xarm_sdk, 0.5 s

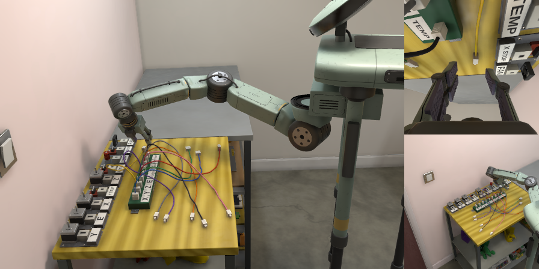R 865 -23 73, 6 -60 -80, 99 11 -1, 50. Base. Camera 155 1284 754, 30 -86 -42, -95 -31 -5
arm.set_servo_cartesian([865.1, -23.1, 73.3, -179.4, 37.2, 96.5])
arm.set_gripper_position(354)
base.move(0.0, 0.0, 0.0)

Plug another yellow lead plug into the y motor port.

arm.set_servo_cartesian([874.5, -28.4, 68.5, -179.8, 54.1, 93.7])
base.move(0.1, -0.1, 0.0)
